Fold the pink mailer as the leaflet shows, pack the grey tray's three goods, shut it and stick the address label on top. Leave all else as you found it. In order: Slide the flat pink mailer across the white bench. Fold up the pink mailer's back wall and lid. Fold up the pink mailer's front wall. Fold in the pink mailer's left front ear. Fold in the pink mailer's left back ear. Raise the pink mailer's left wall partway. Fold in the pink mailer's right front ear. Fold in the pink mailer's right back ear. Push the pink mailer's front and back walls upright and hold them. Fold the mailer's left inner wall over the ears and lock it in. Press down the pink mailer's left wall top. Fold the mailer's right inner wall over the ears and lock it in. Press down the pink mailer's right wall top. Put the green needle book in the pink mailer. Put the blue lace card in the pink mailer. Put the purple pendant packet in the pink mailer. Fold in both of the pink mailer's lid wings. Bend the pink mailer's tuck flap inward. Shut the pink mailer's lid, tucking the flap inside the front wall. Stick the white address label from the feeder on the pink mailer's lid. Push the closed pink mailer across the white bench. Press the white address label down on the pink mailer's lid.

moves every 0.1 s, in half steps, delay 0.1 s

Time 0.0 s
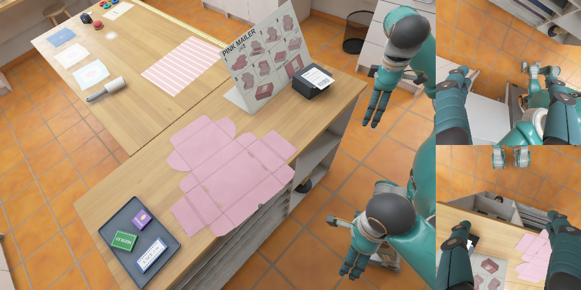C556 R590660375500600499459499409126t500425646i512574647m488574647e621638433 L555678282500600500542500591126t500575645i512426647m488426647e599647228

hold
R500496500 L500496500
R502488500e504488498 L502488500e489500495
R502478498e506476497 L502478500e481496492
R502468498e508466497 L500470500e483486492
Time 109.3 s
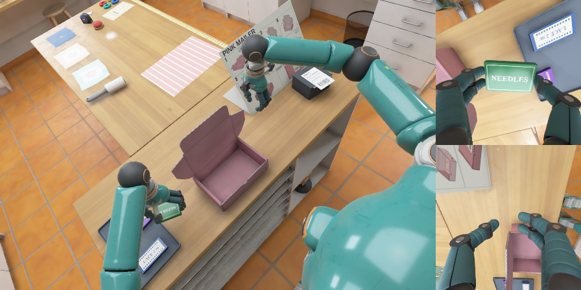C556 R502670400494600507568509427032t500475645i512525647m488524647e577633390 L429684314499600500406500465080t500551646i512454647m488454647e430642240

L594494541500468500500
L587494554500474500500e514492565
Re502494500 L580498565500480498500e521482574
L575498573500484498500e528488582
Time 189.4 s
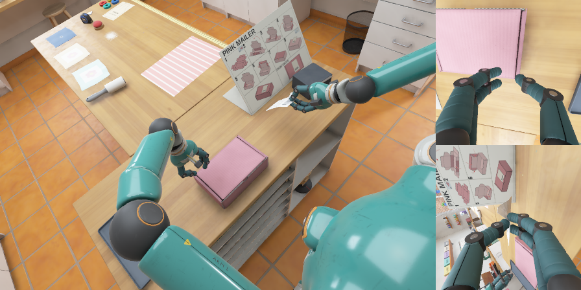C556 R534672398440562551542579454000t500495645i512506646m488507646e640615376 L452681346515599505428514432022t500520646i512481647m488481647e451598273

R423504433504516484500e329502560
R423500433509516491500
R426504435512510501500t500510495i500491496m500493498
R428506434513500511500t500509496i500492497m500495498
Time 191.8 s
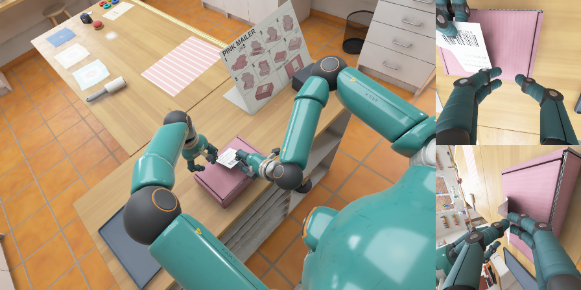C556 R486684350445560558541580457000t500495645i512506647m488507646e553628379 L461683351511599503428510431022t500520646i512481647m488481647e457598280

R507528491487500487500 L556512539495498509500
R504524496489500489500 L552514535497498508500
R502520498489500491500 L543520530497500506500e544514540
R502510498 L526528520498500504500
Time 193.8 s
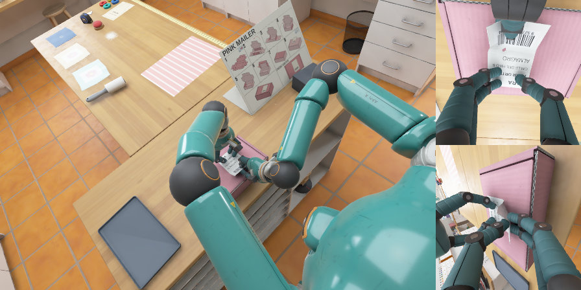C556 R487692348451571551548571448000t500495645i512506647m488507646e554631380 L476694362502600498429501430022t500520645i512481646m488481646e471605295

Rt500509495i500492496m500493497 Lt500501501
Rt500503499i500497499m500498499 Lm500498501
Rt500499500i500501500m500501500
Rt500498500i500502500m500503500
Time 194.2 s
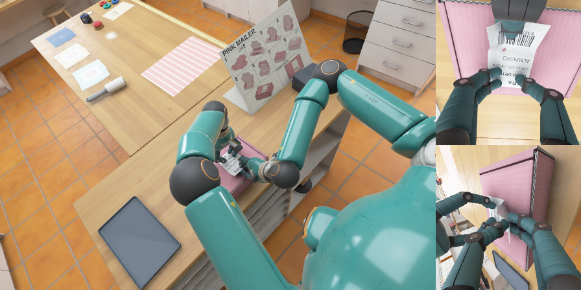C556 R487692348451571551548571448000t500494645i512506646m488507647e554631380 L476694362502600498429500430022t500520645i512481646m488481646e471605295

Rt500497500i500503500m500504500 Li500499501
Rt500496500i500504500m500505500
Rt500490500i500509500m500510500
Ri500509499m500510499
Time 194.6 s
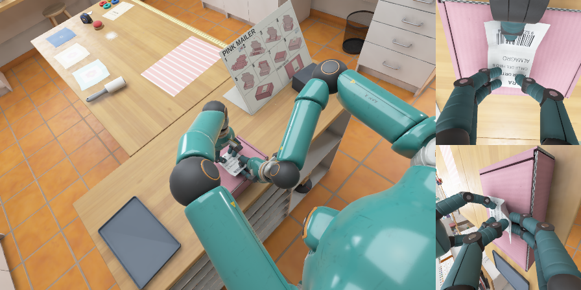C556 R487691348451571551548571448002t500491646i512510647m488511647e554631380 L476694362502600498429500430022t500520645i512481647m488481646e471605296

Ri500508499m500509499
Rm500506499
Ri500501500 Lm500497501
Ri500498500
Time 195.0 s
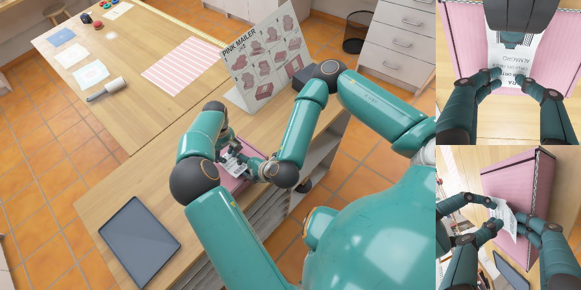C556 R487691348451570552548571448019t500483646i512519646m488520646e554631380 L476694362502600498429500430022t500520645i512481647m488481646e471605295

Ri500497500
R509500491498498496500i500497500m500501500
R516500482493498493500i500497500
R524498474487500487500m500499500 Lt500502501
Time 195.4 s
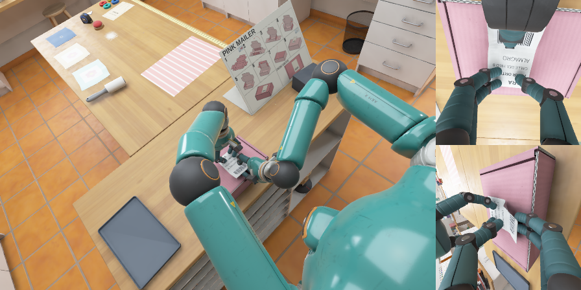C556 R488691348452571551549570448019t500483646i512518647m488521646e554631380 L476694362502600498429501430022t500520645i512481647m488481646e471605295

R529496469480500482500i500498499 Li500499500
R533496465476500476500m500497500
R537496464473500474500m500496501 Lm500499501
R540492472473500474500 Li500499500
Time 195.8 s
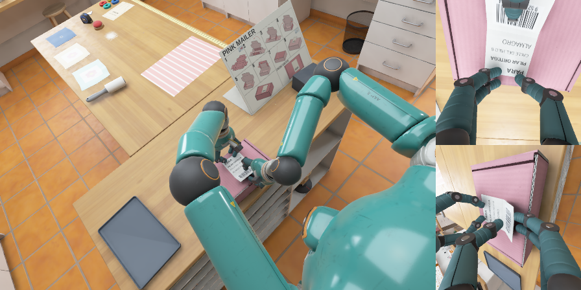C556 R493692342461582541556557440018t500483646i512515647m488520646e555630380 L476694362503600498429501430022t500520645i512481647m488480647e471605296

R543486488476500476500m500497500 L496510500m500500501
R550476523480500482500i500501500 L489506509t500503501
R560470559487500487500 L483504516m500501500
R562468579493500493500 L494504505
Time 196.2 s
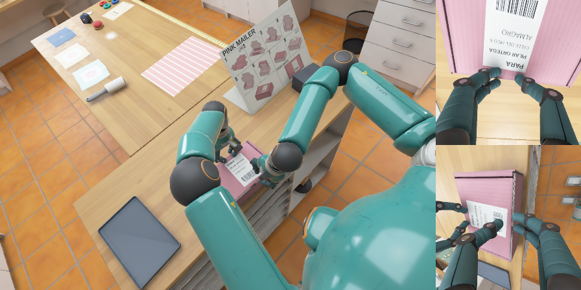C556 R503688340475593526564537433016t500483646i512515646m488516647e563627384 L475694363503600498429501430023t500520645i512480647m488479648e471606296

R560468583495502494500 L513504487i500501500
R556470585 L525504471m500501499
R551474590498500498500 L533504467
R547476592 L535504465
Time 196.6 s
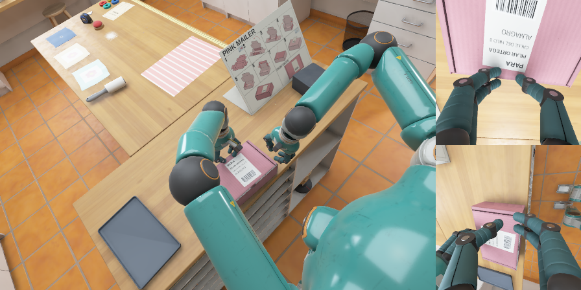C556 R516682357478595523565531431016t500483646i512516646m488516646e587623390 L477694361502600498429500430024t500521646i512481647m488480647e471604295

R547476594 L535504465
R547476592 L533504467t500501500
R544478586 L531504467
R527486554 L525504471
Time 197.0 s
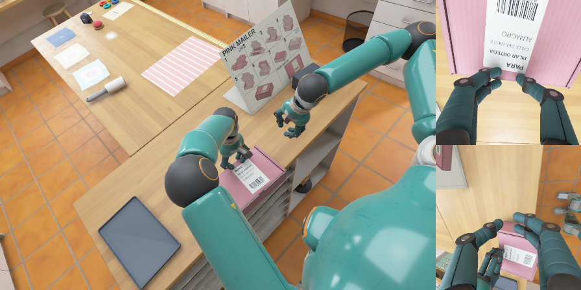C556 R526676377478595522565531431016t500483646i512516646m488516646e610620389 L484694354502600498429500430023t500521646i512481647m488481647e472597292

R510496519 L520504478t500500501
L511504487t500499500
L503500494
L502478498
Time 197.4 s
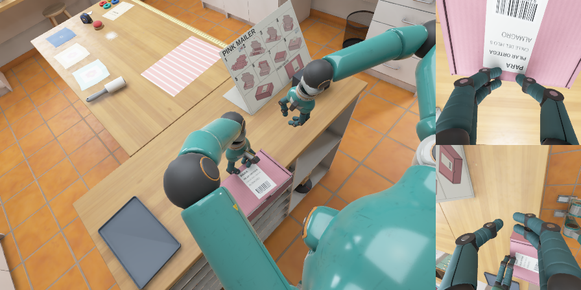C556 R530674384478595522565531431016t500483646i512516646m488516646e616619388 L488694350502600498429500430023t500521646i512481647m488481647e473594291

L498454496
L480446480
L460454460
L441464445500500500500
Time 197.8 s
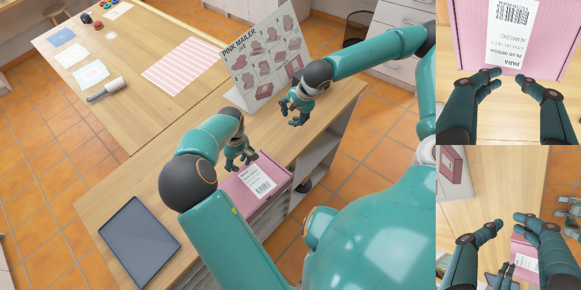C556 R530674384478595522565531431016t500483646i512516646m488516646e616619388 L486686348502600498428500430022t500520646i512481647m488481647e472589287

L432474438
L429480432502500502500
L429480432
L431478432e451494422
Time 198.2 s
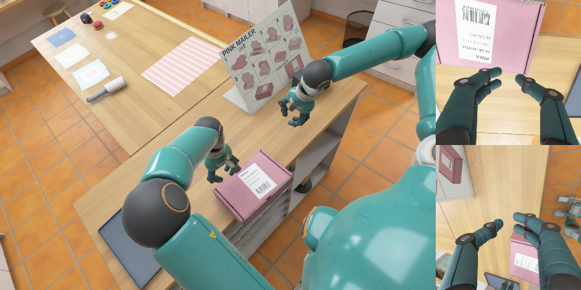C556 R530674384478595522565531431016t500483646i512516646m488516646e616619388 L473680335502600499428501430022t500520646i512481647m488481647e463583273

L431478432e442510417
Re498494498 L429480432e444518413
L429480432500500502500e447524411
L429480432e451530408
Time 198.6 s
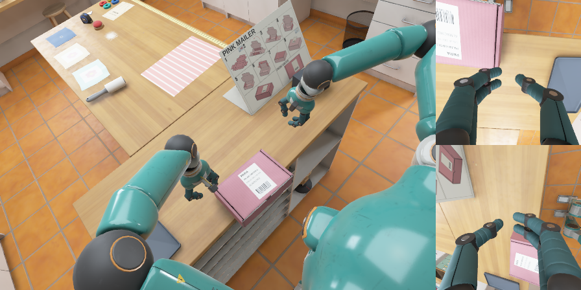C556 R530675384479595522565531431016t500483646i512516646m488516646e615619388 L458675321502600500428501430022t500520646i512481647m488481647e452584254

L436482436e462530419
L460490460
L485496487
hold
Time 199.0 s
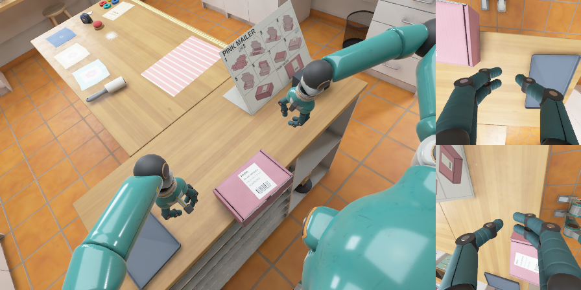C556 R530674384478595522565531431016t500483646i512516646m488516646e616618388 L445671309501600501428501430022t500520646i512481647m488481647e444589238

L502500502
L506502503
L536506523
L573512545500502500500
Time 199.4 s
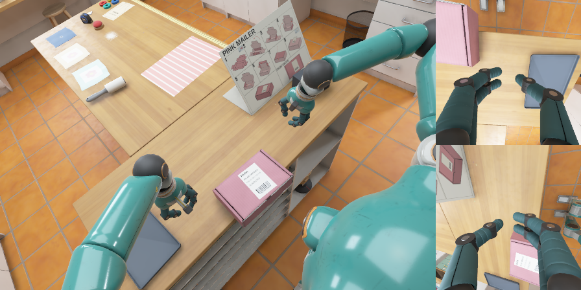C556 R530674384478595522565531431016t500483646i512516646m488516646e616618388 L445671309501600500428501430022t500520646i512481647m488481647e444589238

L590514556498504500500
L592514558498504498500
L590516556
L590516556500504498500
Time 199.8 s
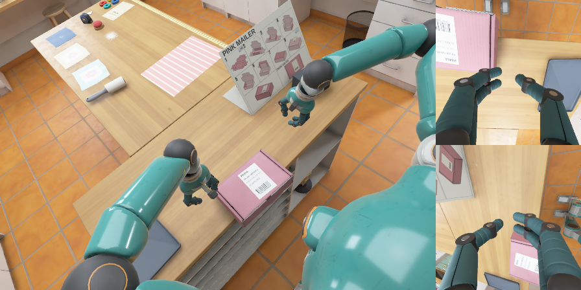C556 R530674384479595522565531431016t500483646i512516646m488516646e615618388 L462674319501600499427500432022t500520646i512481647m488481647e448587252

L590514556500504498500e541496574
L587516554500504496500e545500574
L581524553e541512572
L573536547e536520567
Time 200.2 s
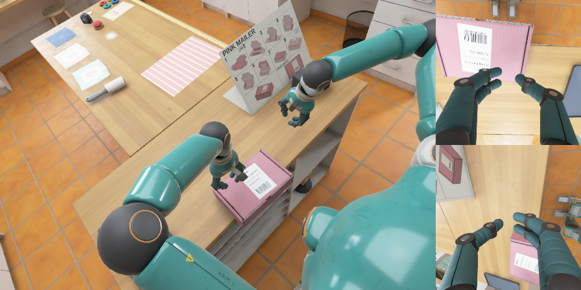C556 R530675384479595522565531431016t500483646i512516646m488516646e615618388 L481678331502600498425500434022t500520646i512481647m488481647e457586269

L564546542e536524565
L554550537e538526559
L534544525e522526540
L515538511e506524524
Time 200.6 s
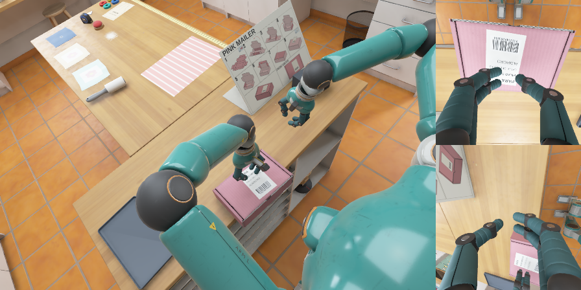C556 R530674384479595522565531431016t500483646i512516646m488516646e615618388 L495686340502600498425500434022t500520646i512481647m488481647e465591283

L504530504e505512514
R500502500 L500530498500502500500e503510510
L500514500e500506504
hold
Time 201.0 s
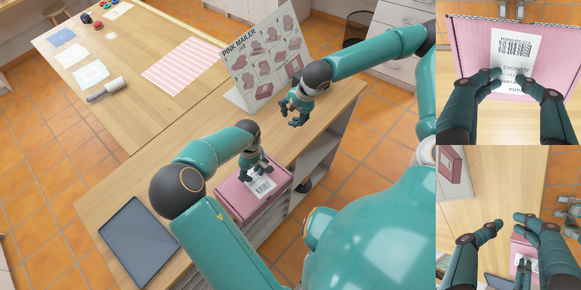C556 R530675384479595522565531431016t500483646i512516646m488516646e615619388 L497694341503600498425501434022t500520646i512481647m488481646e467595287

hold
hold
L500506500
L498510500
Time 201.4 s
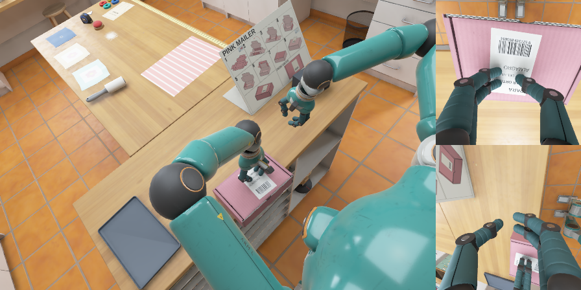C556 R530675384479595522565531431016t500483646i512516646m488516646e616618388 L498694342502600498424500434022t500520645i512481647m488481646e467595287

L494510505
L487508511m500499501
L480508520
L472508527
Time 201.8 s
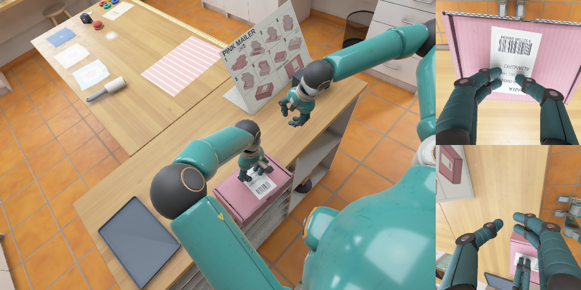C556 R530674384478595522565531431016t500483646i512516646m488516646e616618388 L497694342502600498424501435021t500520645i512481647m488482646e467596288

L469508533
L465510535m500497502
L465510535
L465510535
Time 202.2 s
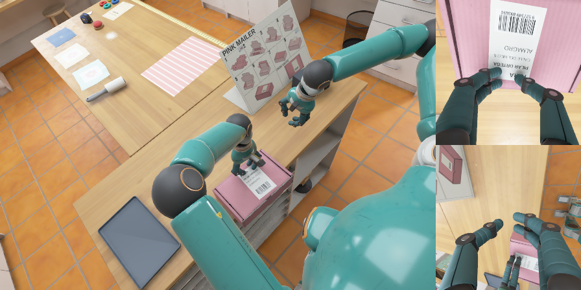C556 R530674384478595522565531431016t500483646i512516646m488516646e616618388 L491694349503600498424501435020t500519645i512481647m488482646e466600289

L465512535t500502501m500497501
L463512536t500502501i500498501
L469510531m500500499
L472510525m500501499
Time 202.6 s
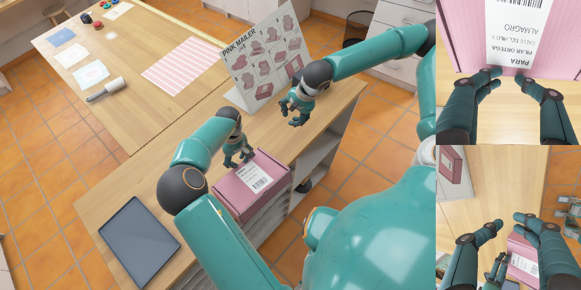C556 R530675384479595522565531431016t500483646i512516646m488516646e616618388 L485694357503600498424501435022t500520645i512482645m488479648e465605292

L480510518
L485508513i500498502m500501500
Lt500499500
Li500499500
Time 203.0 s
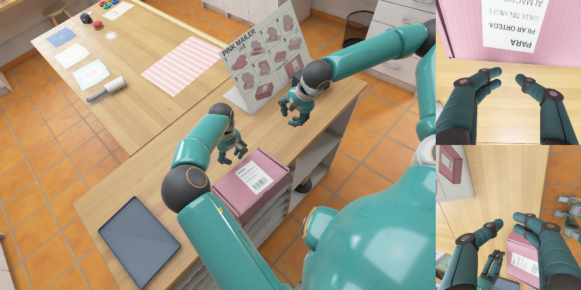C556 R530675384479595522565531431016t500483646i512516646m488516646e616618388 L481695361503600498424501435023t500521646i512480647m488480647e466609294

Li500501499
hold
L502496498t500504500i500497500m500497500
L512470483t500512500i500488500m500488500
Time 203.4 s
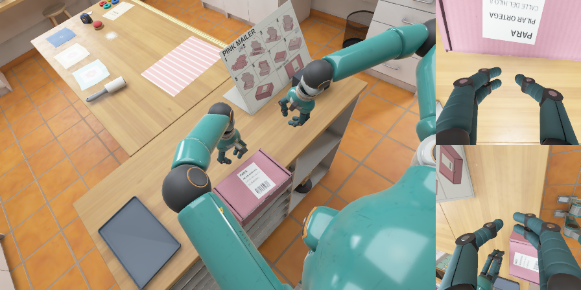C556 R530674384478595522565531431016t500483646i512516646m488516646e616618388 L480695361503600498424501435022t500520646i512481647m488481647e466609294

L529446463500502502500t500520500i500480500m500480500
L546452437504506504500t500519500i500482500m500481500
L559478418504510504500
L562492410504512504500
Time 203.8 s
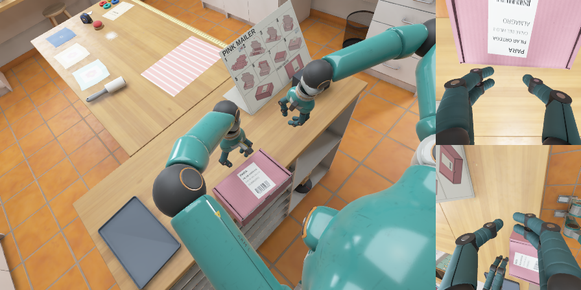C556 R530674384478595522565531431016t500483646i512516646m488516646e616618388 L486687354501600500423501436055t500537646i512465647m488465647e465599288

L564492410504512502500
L566492409504512502500
L566494409504510504500i500499500
L570502413504508504500e562430480
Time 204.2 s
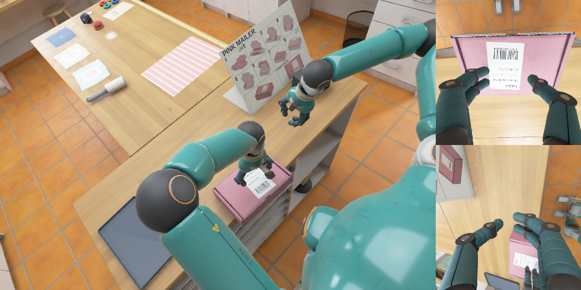C556 R530674384478595522565531431016t500483646i512516646m488516646e616618388 L499686334498600504418501443065t500542646i512460647m488459647e467586280

L571514421506506503500e630410492
L551542443507502505500e680424515
L525568470509500505500e690470538
L505578493511500505500e661516551
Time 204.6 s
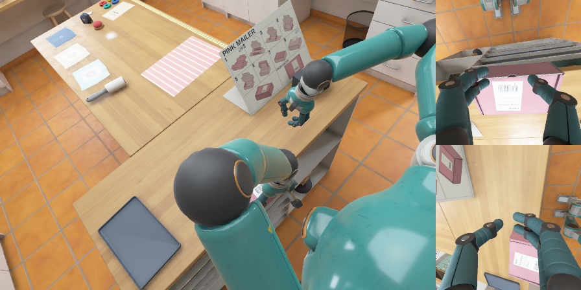C556 R530674384479595522565531431016t500483646i512516646m488516646e616618388 L512690318494599509416500446066t500542646i512459647m488459647e492570278

L491570509511500505500e617540549
L482544522e550534536
L475516530
L469504535
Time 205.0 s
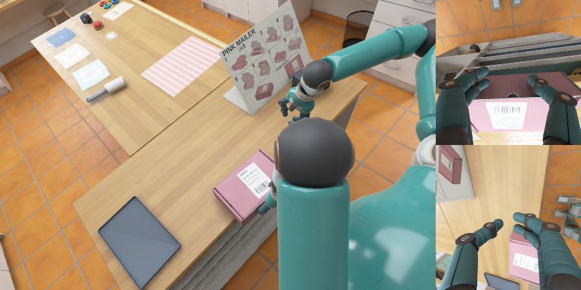C556 R530675384479595522565531431016t500483646i512516646m488516646e616618388 L511704319491598515416500446066t500542646i512459647m488459647e517575288

L466502539
L462500544e455512508
L462500542e459514508
L464500542e455516508
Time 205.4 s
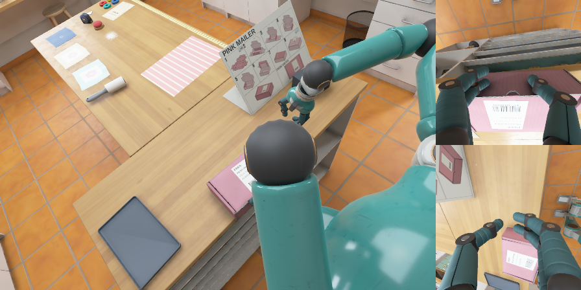C556 R530675384479595522565531431016t500483646i512516646m488516646e616618388 L504704327491599515416501446066t500542646i512459647m488459647e507578290

L464500542e453520508
L462502542e452520506
L465502537e458520506
L478500524e474512502
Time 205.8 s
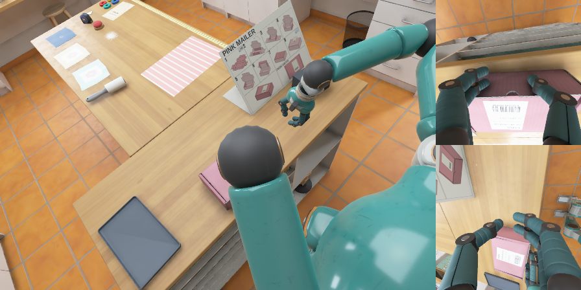C556 R530675384479595522565531431016t500483646i512516646m488516646e616618388 L496704336492599515416501446066t500542646i512459647m488459647e496581292

L493500509e492504501
Le502502502
hold
L502496500t500496500i500504500m500504500
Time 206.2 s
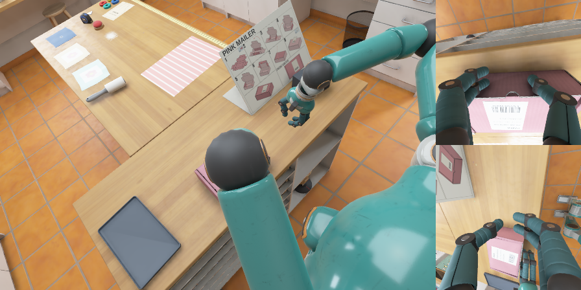C556 R530674384478595522565531431016t500483646i512516646m488516646e616618388 L493704339492599515416501446066t500542646i512459647m488459647e493583292

L507478491498498500500t500488500i500512500m500512500
L513452485496496496500
L507430493489492493500t500488500i500512500m500512500
L495424509485488489500t500491498i500507499m500507499
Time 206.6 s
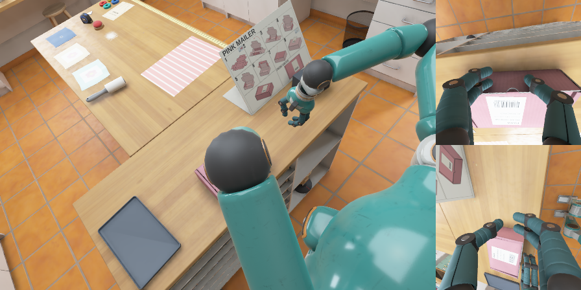C556 R530674384478595522565531431016t500483646i512516646m488516646e616618388 L495699338492599514416501445049t500534646i512467647m488467647e492579289

L477450534483486488500t500496500i500503500m500503500
L467482555485488489500t500492498i500506499m500506499
L465508559487490491500t500500501i500501500m500501500
L472518549491492493500t500501500
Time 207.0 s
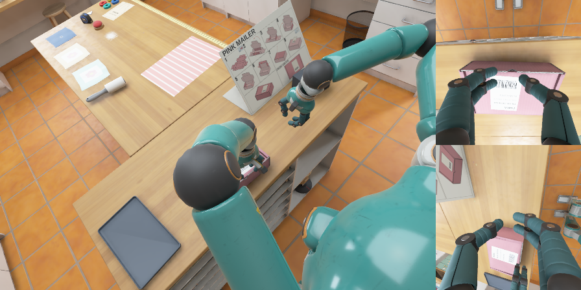C556 R530675384479595522565531431016t500483646i512516646m488516646e616618388 L491688344499600502422501438035t500526645i512474647m488474647e481582286

L483528528
L493530511498498500500
L498524502
L500516502
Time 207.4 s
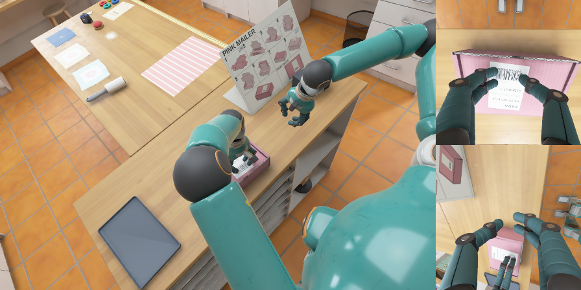C556 R530674384479595522565531431016t500483646i512516646m488516646e616618388 L488693351503600498424500435035t500527645i512475646m488475646e478591292

L493508509
L483502516
L478502522
L476504526
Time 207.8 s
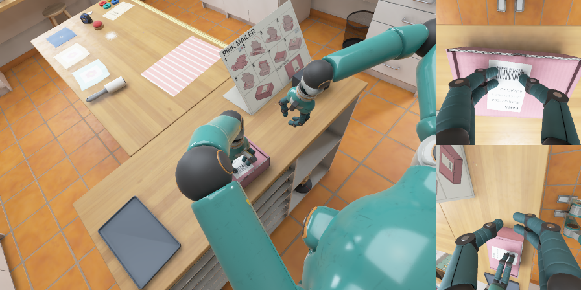C556 R530674384478595522565531431016t500483646i512516646m488516646e616618388 L486695352502600498424500435035t500527645i512475646m488475646e478593293

L477504528m500498501
L478498524
L485478515
L493458509m500498501
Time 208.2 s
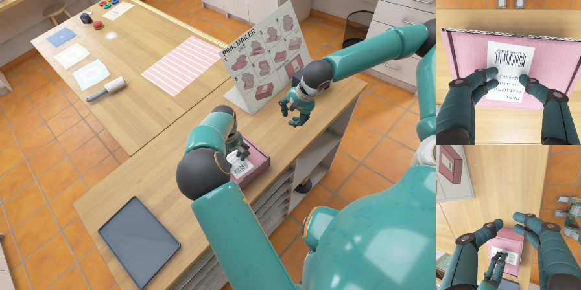C556 R530675384479595522565531431016t500483646i512516646m488516646e616618388 L481694358503600498424500435035t500527645i512475646m488475646e476598295

L498464504m500499500
Lm500501500
L500500500
hold
